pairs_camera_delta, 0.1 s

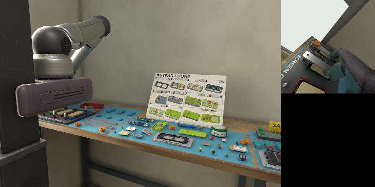R -535 60 1126, -2 99 17, -90 -9 42, 19, tips 15 30 124, 24 63 125, 7 64 125, -10 43 56, -22 42 51. Base. Camera 1130, 2 -99 -17

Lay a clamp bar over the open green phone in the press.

position x=+0 y=+7 z=+1 grip=-15 thumb thumb_x=+2 thumb_y=+20 thumb_z=-6 index index_x=-2 index_y=-10 index_z=-3 middle middle_x=-1 middle_y=-8 middle_z=-3 ring ring_x=+0 ring_y=+0 ring_z=+0 little little_x=+0 little_y=+0 little_z=+0 | base forward=+0 left=+0 turn_left=+0.0
